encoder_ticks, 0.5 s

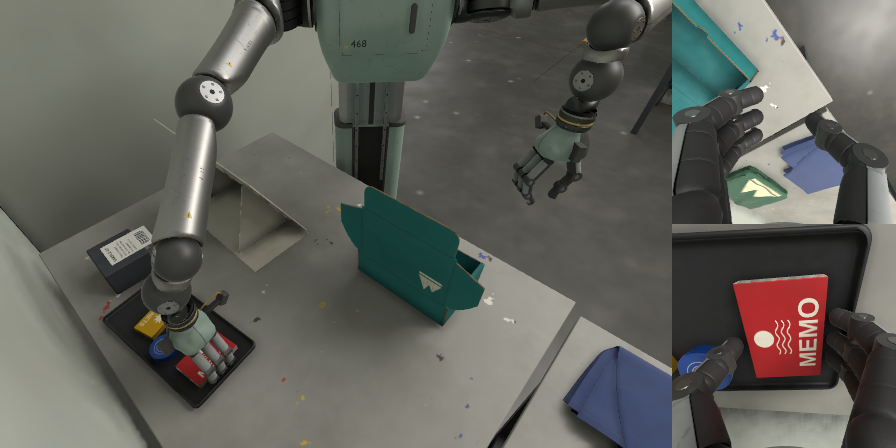R joints 79 23 -128 30 -57 28 55, 660 -403 827, 0 -1 -100, 58 82 -1, 81, tips 0 -50 145, 23 50 147, 0 49 147, -23 50 147. L joints 118 67 -117 128 -77 6 61, 433 308 1056, 9 -8 -99, -3 100 -8, 40, tips 0 30 145, 23 -28 146, 0 -28 146, -23 -28 146. Torso joints 817. Base. Camera 1036 -111 1583, -71 -1 -71, 1 100 -3
2949,2308,588,2394,1405,2372,2676,81,0,-50,145,23,50,147,0,49,147,-23,50,147,3391,2815,722,3500,1174,2115,2742,40,0,30,145,23,-28,146,0,-28,146,-23,-28,146,817,0,0,2048

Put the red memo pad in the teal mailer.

2945,2305,589,2390,1408,2371,2677,85,0,-52,145,23,51,147,0,51,147,-23,51,147,3391,2814,722,3500,1175,2115,2742,40,0,30,144,23,-28,146,0,-28,146,-23,-28,146,817,0,0,2048
